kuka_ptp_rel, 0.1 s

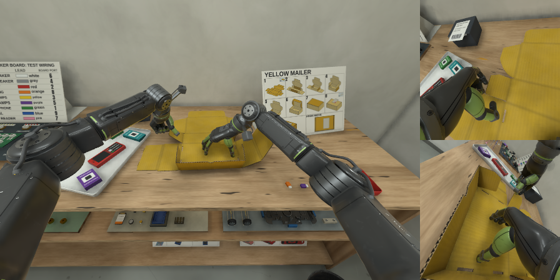R joints 71 16 -58 59 87 -75 -48, 588 -34 15, 2 2 -100, 15 99 2, 93, tips 14 -9 124, 20 98 126, 3 100 124, -13 100 122, -28 99 105. L joints 88 22 -85 59 63 -79 89, 671 163 51, 1 -31 -95, -70 -68 22, 29, tips 16 -16 107, 16 -77 106, 6 -44 75, -10 -40 66, -21 -39 60. Torso joints 293. Base. Head 0 39. Camera 105 1 473, 78 0 -63, 0 -100 0

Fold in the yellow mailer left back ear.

R: GRIP(90.1)
L: GRIP(27.8)
